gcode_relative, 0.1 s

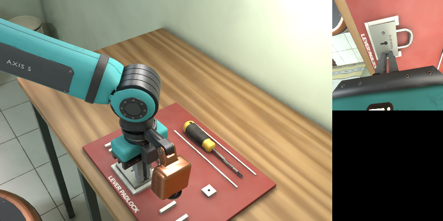R 435 -438 43, 0 0 -100, 99 -12 0, 7. Camera 117 -820 641, 55 53 -64, 69 -72 0

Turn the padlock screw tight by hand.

G91 G1 X0.0 Y0.0 Z0.0 A0.0 B0.0 C-11.1 S0.0
